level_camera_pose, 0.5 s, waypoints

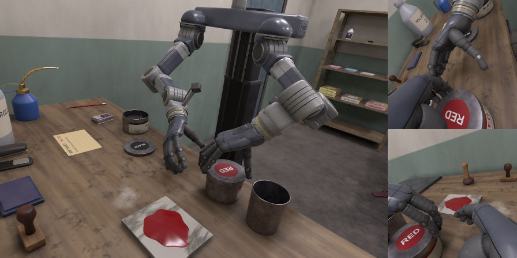R 45 337 549, 65 58 -49, -55 -9 -83, 96, tips 15 -18 120, 21 111 121, 4 112 122, -13 113 118, -28 110 98. L 118 330 501, -3 100 -1, 98 3 -21, 96, tips 15 13 123, 21 -100 125, 4 -101 125, -13 -95 121, -28 -95 107. Camera 1280, 5 41 91, 99 -11 0
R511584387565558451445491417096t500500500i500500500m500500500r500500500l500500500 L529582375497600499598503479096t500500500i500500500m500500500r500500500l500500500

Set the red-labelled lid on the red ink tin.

Rr500501500 L529583375497600499598503479096t500503499i500497500m500497500r500498500l500498499
